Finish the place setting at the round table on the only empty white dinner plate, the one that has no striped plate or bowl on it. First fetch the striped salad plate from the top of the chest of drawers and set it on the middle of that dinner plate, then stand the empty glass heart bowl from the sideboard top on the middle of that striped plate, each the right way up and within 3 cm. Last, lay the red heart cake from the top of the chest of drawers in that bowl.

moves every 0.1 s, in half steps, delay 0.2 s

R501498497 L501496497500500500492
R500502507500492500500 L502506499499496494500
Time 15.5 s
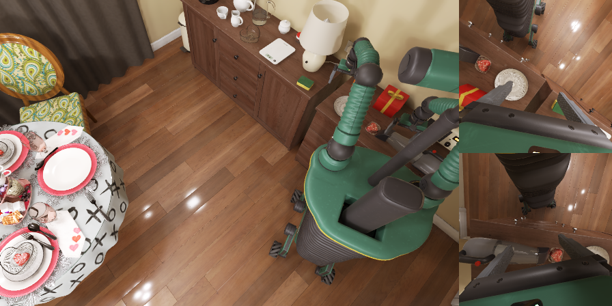C563 R715808427500600500411500545110e708690367 L651795502500600500411500545110e629700431

R500510523500480500500 L502522499498492485487
R502518537500470500500 L503538501495490477500
R502522546500466500496 L502546503494486471489
R502522548500462500500 L503550505494484468500
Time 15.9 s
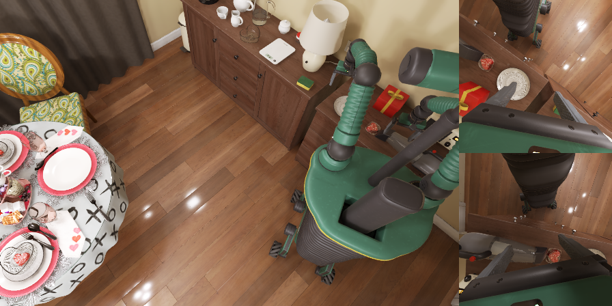C563 R715810430500600500407500537110e708691370 L651798502507600499410507542092e628700432

R502522548503462501500 L504548502493484466490
R501522547503462501500 L504546502493484466500
R501522547502462499497 L504546502494484468489
R502522548502462499500 L505546504494484468500
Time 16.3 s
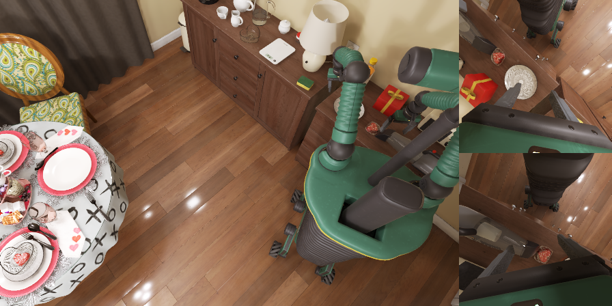C563 R715815441500600500401500510106e710695380 L652809503530595495410530531071e621704438

R502522548503462501500 L505546504494484468490
R503522547501462502500 L502544503494484468500
R503522547500462500500 L502544503494484468489
R502524546502462499500 L503544505494484468500
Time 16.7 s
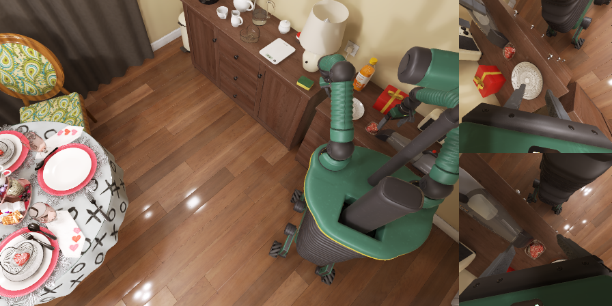C563 R715820452500600500402500482103e713701390 L653820505551586496416551519049e612711445

R501524547503462501496 L503544505494484468490
R503522547503462501500 L503546505494484468500
R503522547502462499500 L505550504494484468494
R504530545502464499500 L509560504495486473500
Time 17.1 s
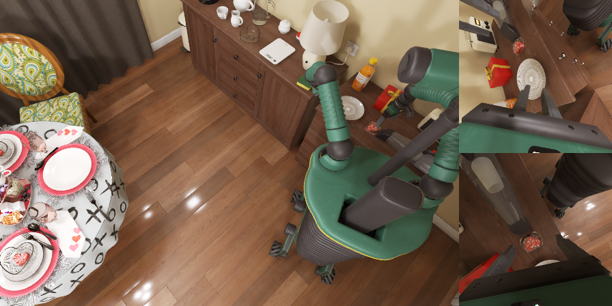C563 R716825461500600499409500458099e716709399 L653829506568574498427568508028e600722452

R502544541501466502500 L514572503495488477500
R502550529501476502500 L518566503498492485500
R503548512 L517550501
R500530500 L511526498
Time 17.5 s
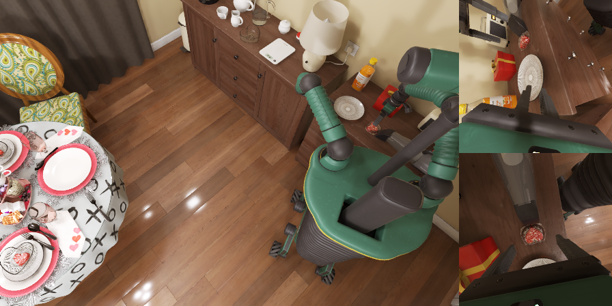C563 R716834472500600499425499434099e718719407 L655844508582557503443582497022e590740458

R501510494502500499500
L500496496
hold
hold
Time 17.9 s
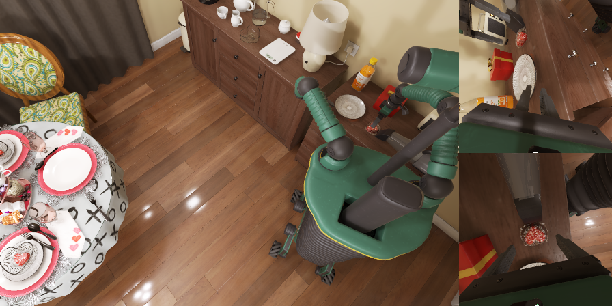C563 R716840473500600500427500432099e719725410 L657850508583556504444583497022e589748460

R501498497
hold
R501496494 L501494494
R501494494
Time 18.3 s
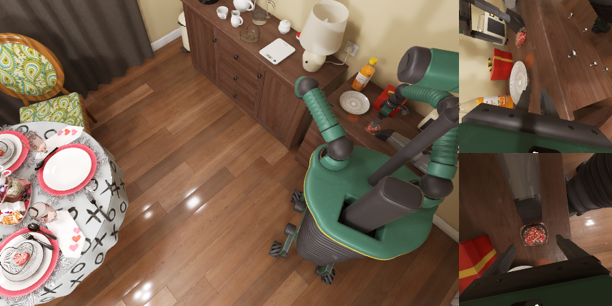C563 R716840473500600500427500432099e719724410 L657850508583556504444583497022e589748459

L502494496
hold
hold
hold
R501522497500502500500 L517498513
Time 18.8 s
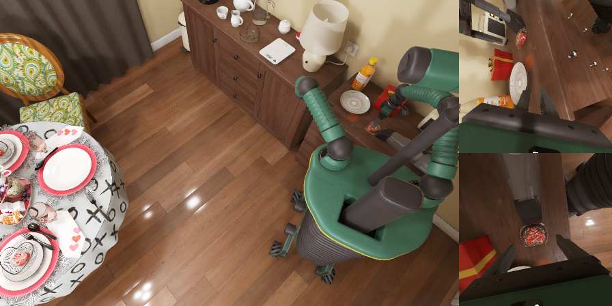C563 R716840473500600500427500432099e719724410 L657849508583556504444583497022e589747459

R502548496500506500500 L537500529
R505572497503510501500 L556502545
R506580499503510501500 L567506550
R503566498 L564518538
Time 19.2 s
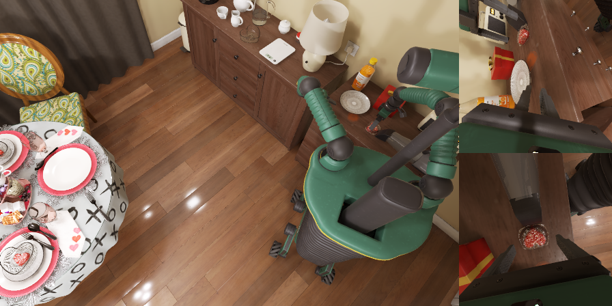C563 R716847472500600500425500434099e719727411 L662850512583556504444583497022e592749461

R501542497500502500500 L556530522502498499500
R501518497 L546524509
L540514503
L533504501
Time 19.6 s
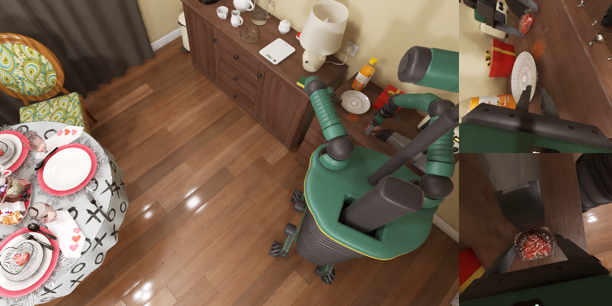C563 R717860473500600500422500437099e719736416 L675855519583556504444583497022e602758465

L529498498
L520498497
hold
hold
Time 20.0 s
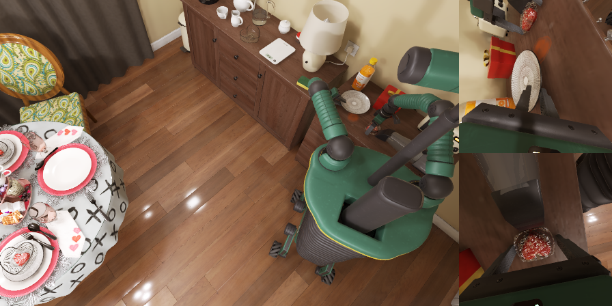C563 R717860472500600500422500437099e719737416 L681856520583556504444583497022e606761466

R502498499500500500463 L502498496500500500478
hold
L503496498
hold
R500496496
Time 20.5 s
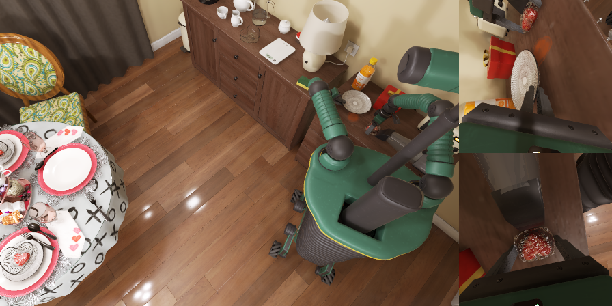C563 R717860473500600500422500437082e719737416 L682857520583556504444583497005e606761466

hold
hold
hold
hold
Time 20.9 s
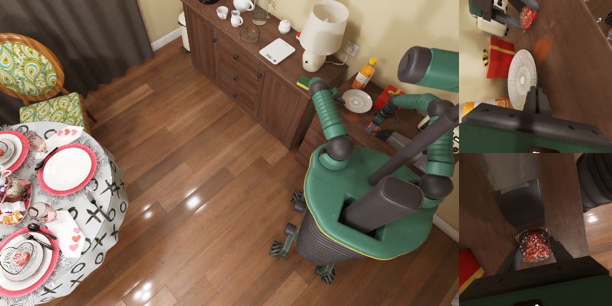C563 R717860473500600500422500437063e719737416 L682857520582557504444583497004e606761466

hold
L500492496
hold
hold
L501494497
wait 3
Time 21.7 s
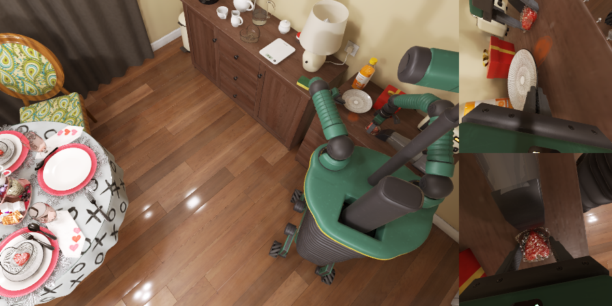C563 R717860473500600500422500437063e719737416 L682856520582556504444583497004e606760466

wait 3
R501474497 L494476494
R501448497 L489454490501500497500
R500422496 L482432486
R501404494 L476420480
R503394489 L473416467500502496500
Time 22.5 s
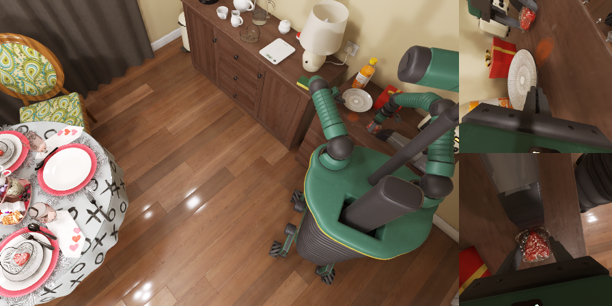C563 R717857473500600500422500437063e719733414 L681854520582556505444583497004e605756465

R506394482 L470420452e469428472
R512400469 L468434433e462428465
R519406455 L466446415501500497500e457434461
R526420436 L466456403
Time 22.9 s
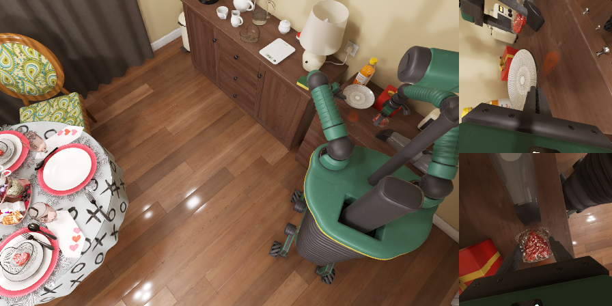C563 R717835471500600501422500437063e719720407 L675837514583556504445583497004e598741461

R532436423 L465460399
R538454413 L465464399
R541470406 L465464399
R542484401 L465464399
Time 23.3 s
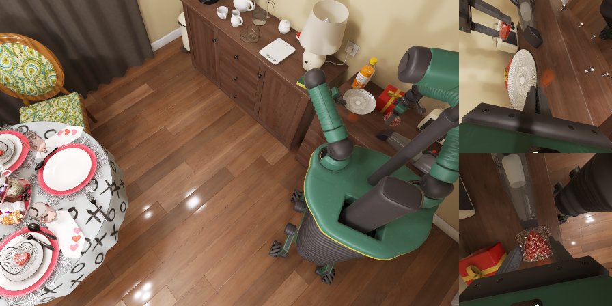C563 R723818459500600501422501437063e720705394 L667828495583555505445583497004e589726451

R542492401 L467466401
R542494401 L471470412
R544494400 L477474425
R542496401 L481478443
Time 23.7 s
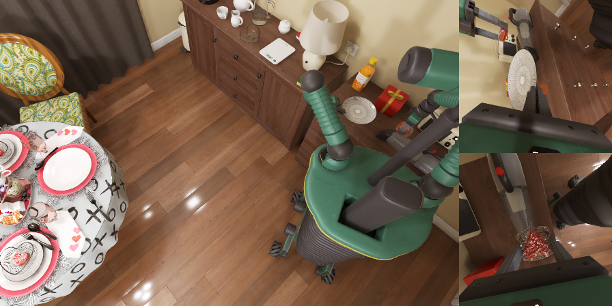C563 R731814440500600501422500437063e721696379 L660821475583555505445583497004e582715438

R543496403 L487484461
R541496406 L495492480
R538496413
R529496433
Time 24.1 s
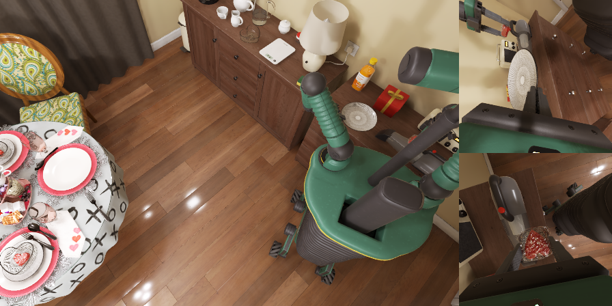C563 R740813419500600501422500437063e720691366 L655817462583555505445583497004e580709430

R519496455 L500494500501500497500
R510498478
R504498491 L501496497
L501496497
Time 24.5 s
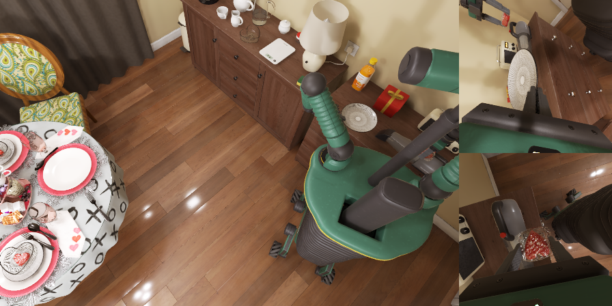C563 R746813405500600501422500437063e718688359 L655817462583555504445583497004e580709430

hold
hold
L501496497501500497500
hold
B499505505
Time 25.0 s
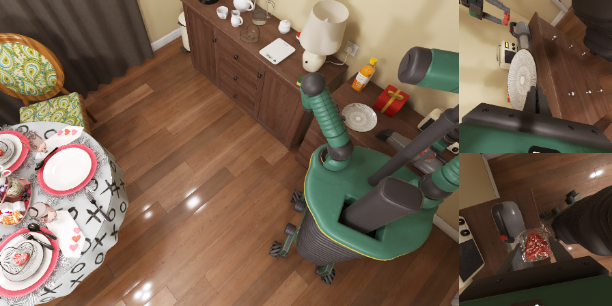C563 R746813404500600500422500437063e718688358 L655817462583555504445584497004e580709430

B496515515
B493525525
B491534534
B489543543
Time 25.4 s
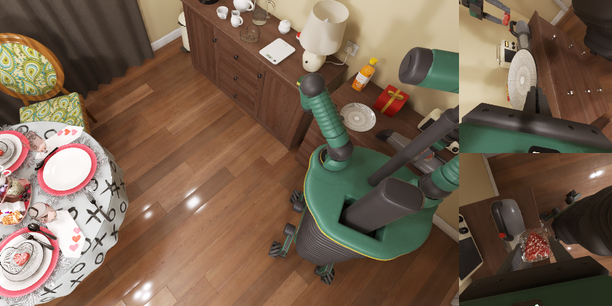C563 R744814406499600500424499435063e715688360 L652817462583555506445583496004e575710429

B486550550
B484555556
B482559561
B481562564
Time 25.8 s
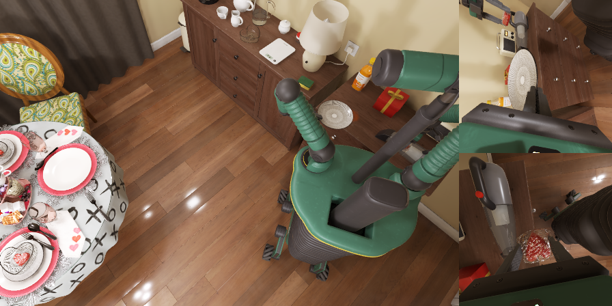C563 R717813421500600500433500426063e694688371 L618817464582555517446584489004e547710421

B481563565
L500494496 B482562564
B482560561
B483556557
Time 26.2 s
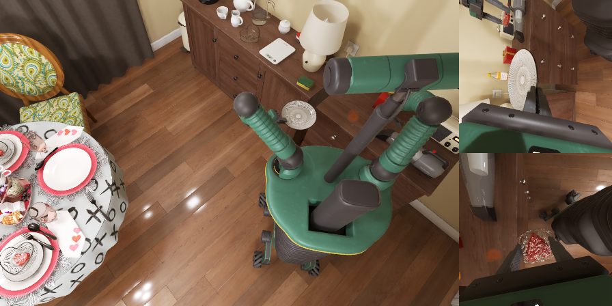C563 R674813436500600500448500414063e662688383 L569817459577555533450584479004e508710403

B485550552
B488544545
B490536537
R510500501501500502500 B493527528
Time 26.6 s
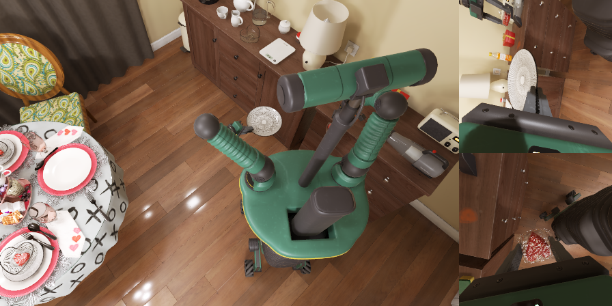C563 R632813441501600500464500407063e631688387 L524818446570554546455584471004e476709380

B495517518
B498507508
R509500499 B503502505
B509502510
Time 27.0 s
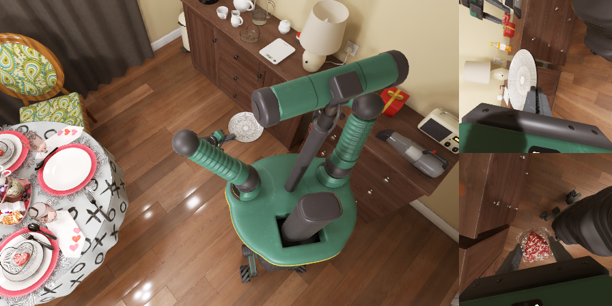C563 R611813441501600500473500404063e615688388 L503817436566554552457584467004e461709366

B516504519
B522506529
B528509537
B534511544
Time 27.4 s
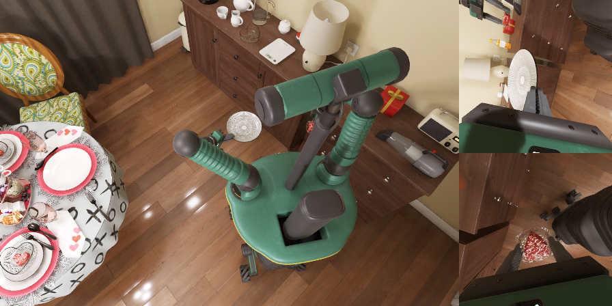C563 R609813446499600500476500403063e612688393 L501817437564555554458584465004e459709366

B540512551
B544513558
B548515564
B551516569
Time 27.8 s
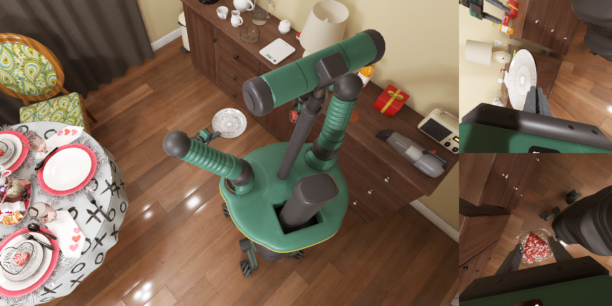C563 R587813465500600500490500401063e598688412 L481817441556555562463584460004e450710365

B554518573
B557519576
B559520578
B560520579
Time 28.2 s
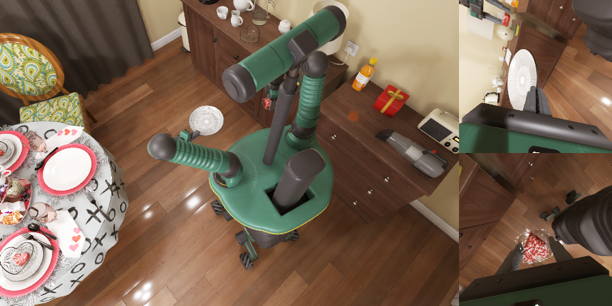C563 R550813488500600500511500401063e573688438 L453817442541555573472584453004e438710361

B560520579
B559520579
B558519578
B556518575
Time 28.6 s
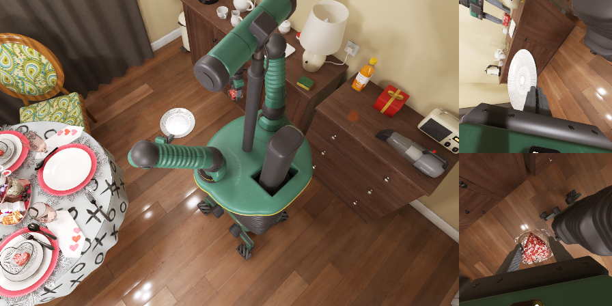C563 R502813504500600500535500406063e536688461 L418817436523555581485584447004e424710353

B554518571
B550517567
B546515562
B542513556
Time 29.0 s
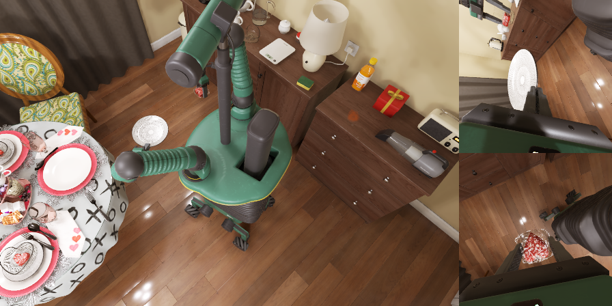C563 R455813508500600500556500417063e498688474 L389817422503555584497584445004e414710343

B537511549
B532509542
B526507534
B519506526
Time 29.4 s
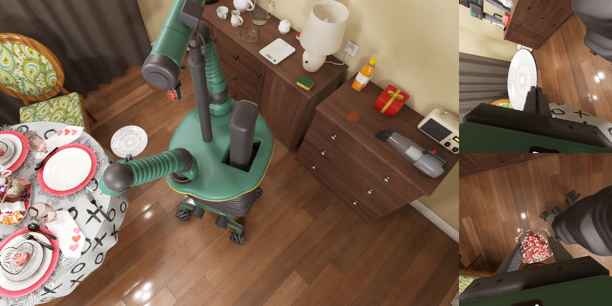C563 R418813502500600500569500428063e467688477 L369817407489555583507584446004e408710334

B513504517
B507502508
B503499505
B504494509
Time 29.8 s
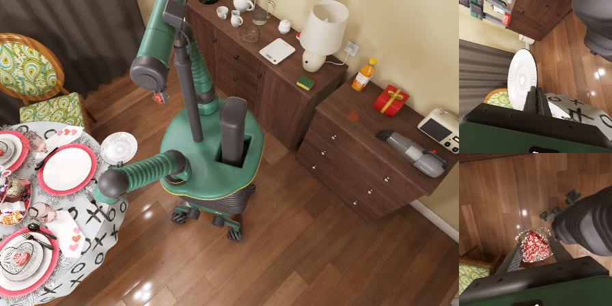C563 R402813498500600500575500434063e452688477 L360818398482555582512584447004e405709329

B509487518
B514481527
B519476536
B524471544
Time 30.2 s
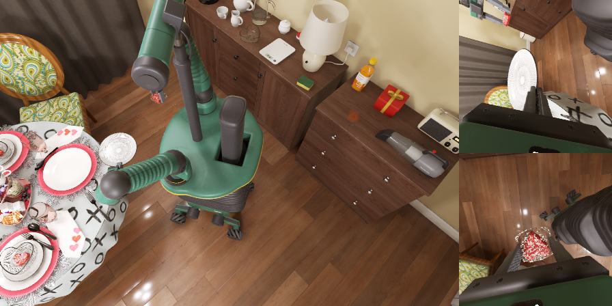C563 R399813498500600500577501436063e449688480 L360817397480554581513584447004e406709331

B529467552
B533463559
B536459565
B538456569
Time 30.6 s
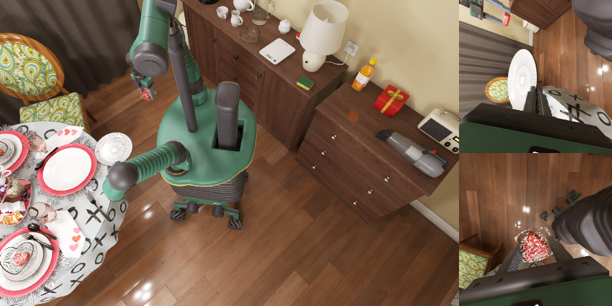C563 R381813504500600500585500447063e433688492 L357817399468555578520584449004e412709338

B540454573
B543453577
B544451579
B544450579
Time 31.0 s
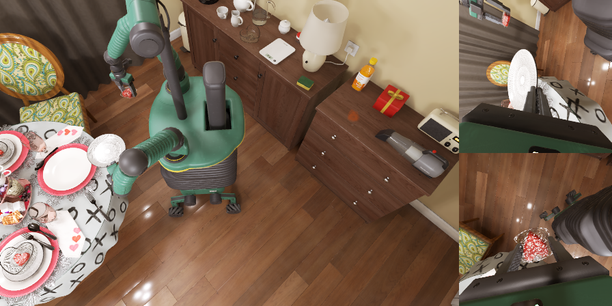C563 R353813507500600500594500467063e407688506 L351817399452555569531584455004e418710351

B544451579
B544452578
B542453575
B540455572
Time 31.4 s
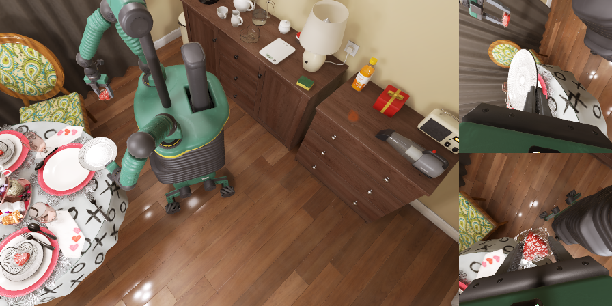C563 R321813502500600500600500491063e373688514 L346817397437555555541584464004e422710367

B537457567
B534461562
B530465556
B526469548
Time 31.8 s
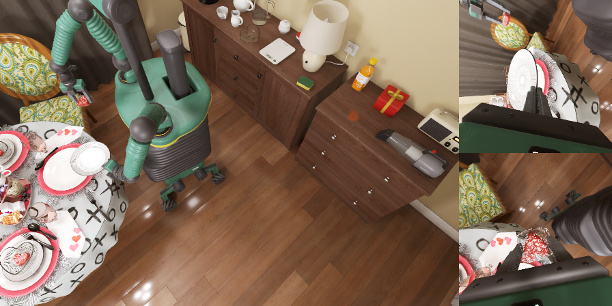C563 R293813491500600500599500513063e342688515 L340817395426555540548584474004e422710382

B522474540
B517479533
B512484524
B508490515
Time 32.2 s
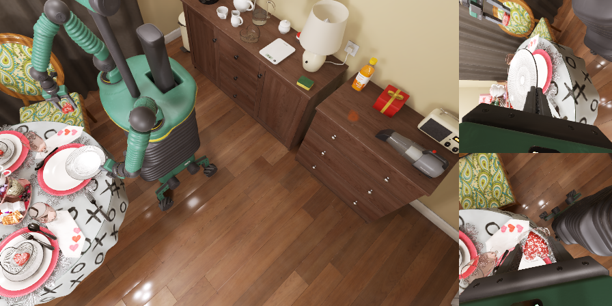C563 R275813480500600500596500528063e320688511 L337817392421555528551584481004e420710392

hold
hold
hold
hold
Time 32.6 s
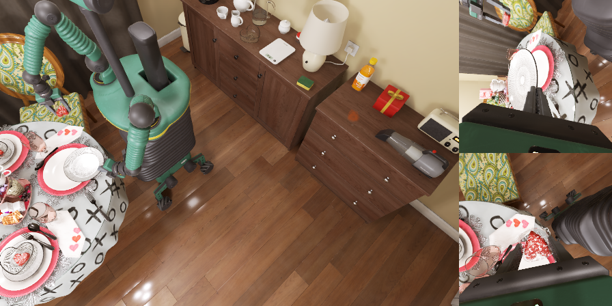C563 R270813476500600500594500533063e314688509 L336817391420555524552584484004e419710396

hold
hold
hold
hold
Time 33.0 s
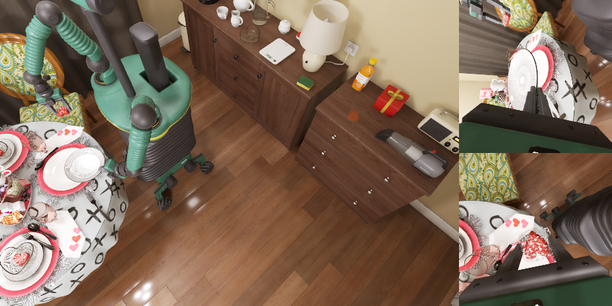C563 R271813476500600500594500533063e314688509 L337817391420555524552584484004e419710395

hold
L484506508
L463518516500500500500
L439530524499500498500
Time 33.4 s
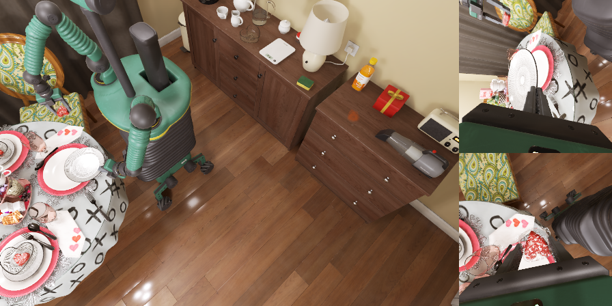C563 R271813476500600500594500533063e314688509 L337817391420555524552584484004e419710395

L425536528499500498500
L419542532499500498500
L417542533499500498500
L422538530
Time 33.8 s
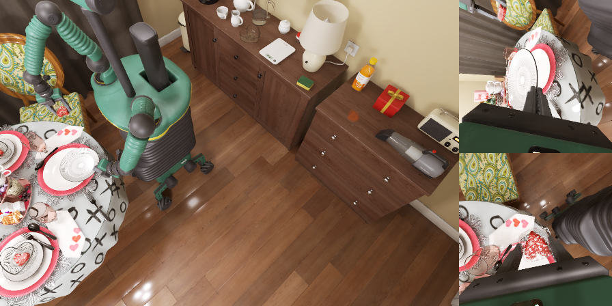C563 R271813476500600500594500533063e314688509 L325824394421556523554583484004e417717388

L428534528500502500500e471582454
L429534530500500500500e410532469
L421540532499500498500e362502482
L417546530498500497500e356506495
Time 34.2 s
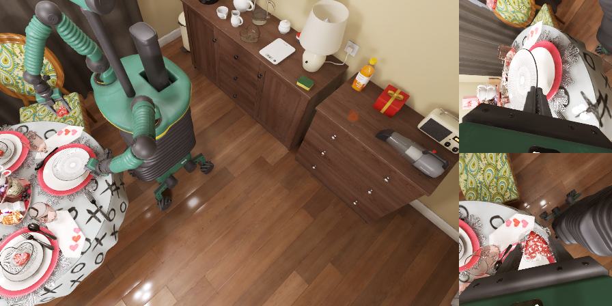C563 R271813476500600500594500533063e314688509 L309833400422559524556581483004e414736376

L419548532498500497500e370522503
L433554525e398540502
L458564516497500499500e430556497
L482568509e460564492
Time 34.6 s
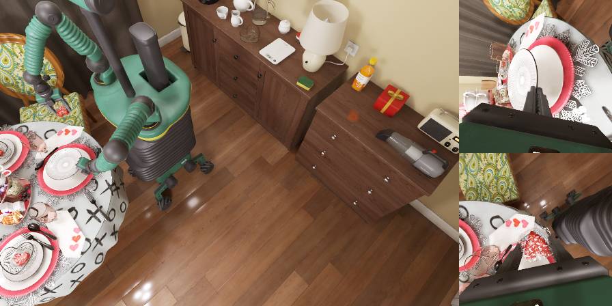C563 R271813476500600500594500533063e314688509 L292844406424561523559579483004e385738374

L495564503e480564491
L500550500
L503534501
L503518501
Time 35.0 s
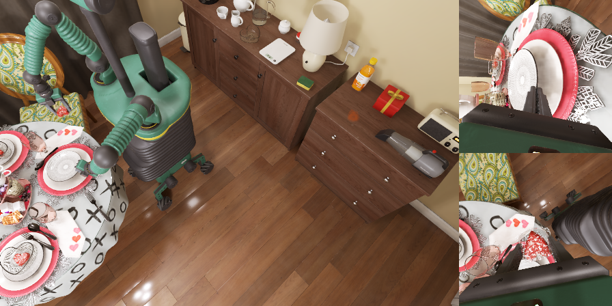C563 R271813476500600500594500533063e314688509 L286858408425562522559578482004e374750373

hold
hold
L501494502
hold
